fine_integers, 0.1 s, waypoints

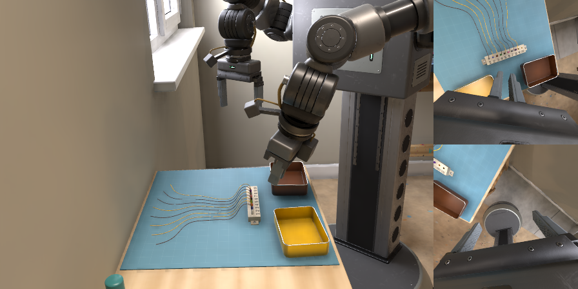R 433 -151 946, 0 0 -100, 0 -100 0, 110. L 618 103 895, -9 -39 -92, -97 -17 17, 14. Camera 1201 529 1265, -65 -66 -38, -69 72 -6
43287,-15079,94627,-31401,35,19,11000,61834,10337,89484,21428,-17391,2529,1397

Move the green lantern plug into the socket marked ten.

43185,-15099,94635,-31406,36,9,11000,62745,6009,87986,16322,-21036,3088,1397
